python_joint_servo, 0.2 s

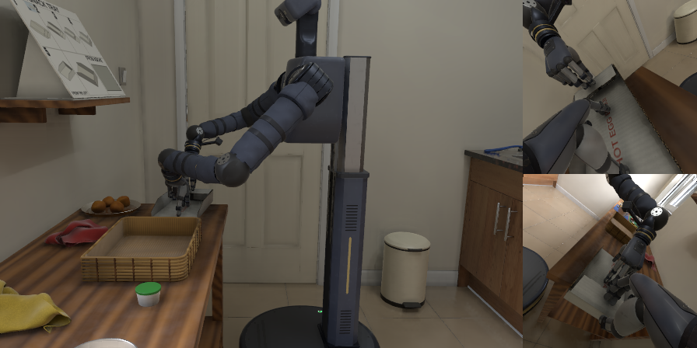R joints 47 55 -69 104 90 -50 -45, 448 -161 60, 1 4 -100, 17 99 4, 25, tips 15 26 125, 24 67 125, 6 64 125, -10 40 66, -22 39 60. L joints 43 22 -63 85 75 -63 -50, 468 -9 14, 1 -3 -100, 9 100 -2, 96, tips 16 10 122, 24 -105 124, 6 -107 125, -10 -40 67, -21 -39 60. Torso joints 701. Base. Camera 279 1445 430, -6 -98 -20, -100 6 1
right.servo_j([0.818, 0.961, -1.206, 1.823, 1.572, -0.871, -0.786])
right.gripper.move(0.025)
right.move_thumb(0.015, 0.026, 0.125)
right.move_index(0.024, 0.067, 0.125)
right.move_middle(0.006, 0.064, 0.125)
right.move_ring(-0.010, 0.040, 0.066)
right.move_little(-0.022, 0.039, 0.060)
left.servo_j([0.749, 0.387, -1.100, 1.480, 1.311, -1.095, -0.878])
left.gripper.move(0.096)
left.move_thumb(0.016, 0.010, 0.122)
left.move_index(0.024, -0.105, 0.124)
left.move_middle(0.006, -0.107, 0.125)
left.move_ring(-0.010, -0.040, 0.067)
left.move_little(-0.021, -0.039, 0.060)
torso.move(0.701)
base.move(0.000, 0.000, 0.000)

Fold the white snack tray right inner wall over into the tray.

right.servo_j([0.816, 0.935, -1.219, 1.801, 1.550, -0.873, -0.780])
right.gripper.move(0.027)
right.move_thumb(0.015, 0.027, 0.124)
right.move_index(0.024, 0.068, 0.125)
right.move_middle(0.006, 0.067, 0.125)
right.move_little(-0.021, 0.039, 0.060)
left.servo_j([0.745, 0.380, -1.110, 1.459, 1.305, -1.098, -0.882])
left.gripper.move(0.086)
left.move_thumb(0.017, 0.008, 0.123)
left.move_index(0.024, -0.106, 0.124)
left.move_middle(0.007, -0.102, 0.127)
left.move_ring(-0.010, -0.040, 0.066)
left.move_little(-0.022, -0.039, 0.061)
